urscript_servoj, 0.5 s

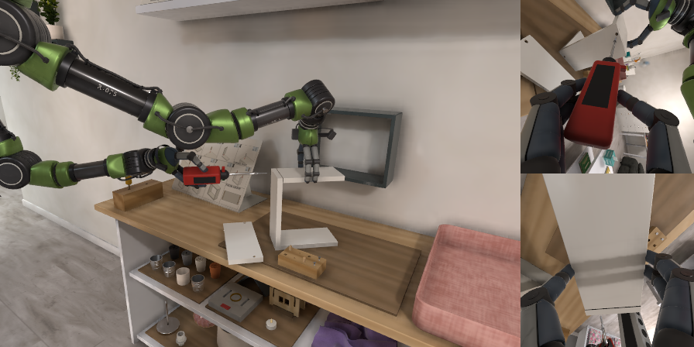R joints 38 54 52 39 -97 106, 658 -591 1022, 0 -1 -100, -73 -68 1, 93, tips 0 -54 145, 12 56 146, -12 56 147. L joints -48 13 85 110 -35 53, 462 -353 1021, 38 -87 -31, -27 -43 86, 35, tips 0 19 141, 12 -33 148, -12 -33 148. Torso joints 633. Base. Camera -199 -1005 1314, 79 53 -30, 56 -83 1
servoj([0.6673, 0.9507, 0.9071, 0.6837, -1.6885, 1.8585]) # right
rq_move(67) # right
set_thumb([0.000, -0.054, 0.145]) # right
set_index([0.012, 0.056, 0.146]) # right
set_middle([-0.012, 0.056, 0.147]) # right
servoj([-0.8385, 0.2326, 1.4843, 1.9192, -0.6154, 0.9267]) # left
rq_move(185) # left
set_thumb([0.000, 0.019, 0.141]) # left
set_index([0.012, -0.033, 0.148]) # left
set_middle([-0.012, -0.033, 0.148]) # left
set_torso([0.633])
set_base([0.000, 0.000, 0.0000])

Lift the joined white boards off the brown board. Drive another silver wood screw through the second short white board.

servoj([0.6675, 0.9504, 0.9084, 0.6843, -1.6890, 1.8586]) # right
rq_move(97) # right
set_thumb([0.000, -0.012, 0.139]) # right
set_index([0.012, 0.021, 0.144]) # right
set_middle([-0.012, 0.020, 0.144]) # right
servoj([-0.8377, 0.2594, 1.4523, 1.9266, -0.6184, 0.9172]) # left
rq_move(215) # left
set_thumb([0.000, -0.012, 0.122]) # left
set_index([0.012, 0.002, 0.136]) # left
set_middle([-0.012, 0.001, 0.136]) # left
set_base([0.000, 0.000, 0.0001])
